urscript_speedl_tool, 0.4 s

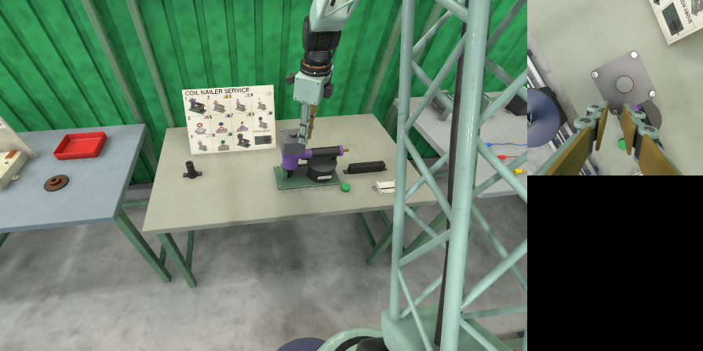R 152 554 711, 1 100 0, 46 0 89, 24. Camera 815, 0 73 68, 100 0 0

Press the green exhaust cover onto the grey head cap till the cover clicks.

speedl(in_tool([-0.073, 0.017, 0.008, -0.27, 0.05, -0.80]), a=5)
rq_move(220)
